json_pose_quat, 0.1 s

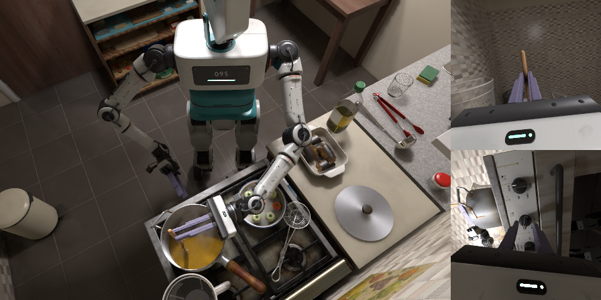R 436 -185 794, 87 49 0, -15 26 -96, 40. L 683 -137 1130, 39 -91 16, -92 -39 0, 11. Base. Camera 864 13 1978, -48 0 -88, 1 100 -1
{"right": {"position": [0.436, -0.185, 0.794], "rotation": [0.657, -0.551, 0.443, -0.261], "gripper": 0.040}, "left": {"position": [0.683, -0.137, 1.130], "rotation": [0.420, 0.541, -0.357, 0.636], "gripper": 0.011}, "base": [0.000, 0.000, 0.000]}

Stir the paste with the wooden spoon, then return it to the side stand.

{"left": {"position": [0.700, -0.107, 1.130], "rotation": [0.402, 0.551, -0.344, 0.645], "gripper": 0.000}}
